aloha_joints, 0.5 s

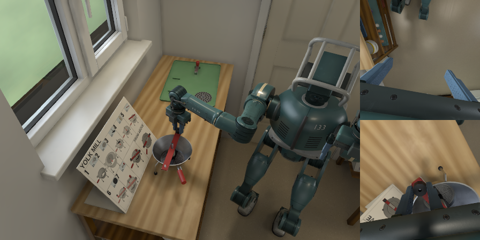R joints 105 -13 83 105 73 96 94, 347 -475 147, -1 0 -100, 11 99 0, 28. L joints 160 22 -129 75 -30 106 -141, 386 157 401, 0 0 -100, 0 100 0, 110. Torso joints 260. Base. Camera 1069 30 1054, -60 -41 -69, -57 82 0
[2.799, 0.378, -2.245, 1.316, -0.524, 1.854, -2.454, 1.00, 1.836, -0.235, 1.452, 1.825, 1.266, 1.674, 1.635, 0.25, 0.260, 0.000, 0.000, 0.000]

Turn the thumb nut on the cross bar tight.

[2.799, 0.377, -2.245, 1.311, -0.523, 1.857, -2.455, 1.00, 1.801, -0.230, 1.418, 1.828, 1.294, 1.706, 2.142, 0.39, 0.259, 0.000, 0.000, 0.000]
